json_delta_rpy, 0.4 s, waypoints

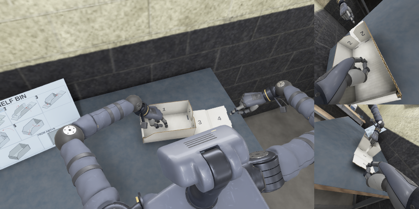R 425 -468 40, 7 20 -98, 32 92 22, 0, tips 33 78 94, 29 110 121, 5 40 64, -10 38 59, -22 37 54. L 513 -33 19, 0 12 -99, 2 99 12, 0, tips 33 -78 94, 29 -110 122, 5 -40 64, -10 -38 59, -22 -38 54. Camera -96 170 1069, 56 -20 -80, -34 -94 0

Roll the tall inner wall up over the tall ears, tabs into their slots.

{"right": {"position": {"x": 0.4, "y": -9.4, "z": -38.5}, "rotation": {"roll": 5.1, "pitch": -1.9, "yaw": 2.1}, "thumb": {"thumb_x": 0.0, "thumb_y": 0.0, "thumb_z": 0.7}, "index": {"index_x": -0.2, "index_y": 0.6, "index_z": 0.2}, "middle": {"middle_x": 0.0, "middle_y": -0.1, "middle_z": 0.2}, "ring": {"ring_x": 0.0, "ring_y": 0.0, "ring_z": -0.1}, "little": {"little_x": 0.1, "little_y": 0.0, "little_z": -0.1}}, "left": {"position": {"x": 0.5, "y": 5.7, "z": -13.4}, "rotation": {"roll": 3.4, "pitch": -0.1, "yaw": 0.0}, "thumb": {"thumb_x": 0.0, "thumb_y": 0.1, "thumb_z": 0.0}, "index": {"index_x": -2.9, "index_y": 14.2, "index_z": 2.9}, "middle": {"middle_x": 0.0, "middle_y": 0.0, "middle_z": -0.1}, "ring": {"ring_x": 0.0, "ring_y": 0.0, "ring_z": -0.1}, "little": {"little_x": 0.1, "little_y": 0.0, "little_z": -0.1}}}
